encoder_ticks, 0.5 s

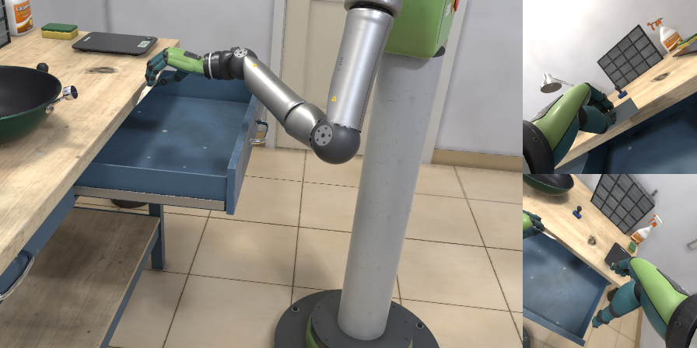R joints 75 24 -62 112 53 -94 51, 514 0 1109, 0 0 -100, 91 41 0, 96, tips 15 -12 123, 21 106 124, 4 106 125, -13 107 122, -28 104 102. L joints -5 31 -18 120 -41 -54 67, 533 307 927, 66 25 -71, -67 -24 -70, 0, tips 15 -43 123, 21 -55 125, 4 -55 124, -13 -52 121, -27 -54 109. Camera -247 1387 1421, 36 -80 -49, -90 -44 5
2900,2320,1348,3317,2656,984,2625,96,15,-12,123,21,106,124,4,106,125,-13,107,122,-28,104,102,1990,2406,1847,3415,1583,1435,2812,0,15,-43,123,21,-55,125,4,-55,124,-13,-52,121,-27,-54,109

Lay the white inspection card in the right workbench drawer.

2900,2320,1348,3317,2656,984,2625,96,15,-12,123,21,106,124,4,106,125,-13,107,122,-28,104,102,2070,2407,1810,3351,1792,1350,2715,0,15,-43,123,21,-52,124,4,-55,124,-12,-52,121,-27,-53,109
